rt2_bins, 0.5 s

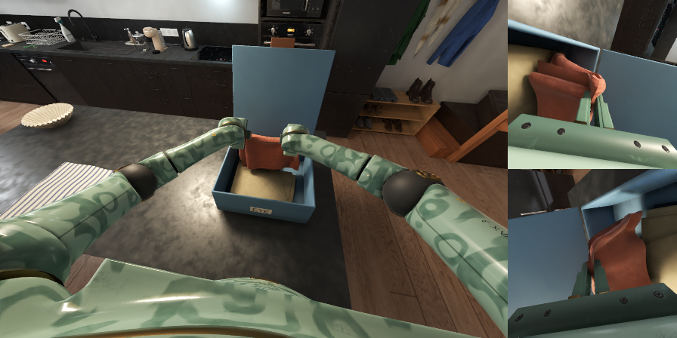R 657 -43 246, 76 -1 -65, -65 0 -76, 8. L 660 155 247, 76 -1 -65, 65 0 76, 8. Base. Head 10 50. Camera 91 13 714, 63 11 -77, 17 -99 0

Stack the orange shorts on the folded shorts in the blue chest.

0 103 129 119 129 138 128 242 103 128 119 128 138 128 240 128 128 128 128 128
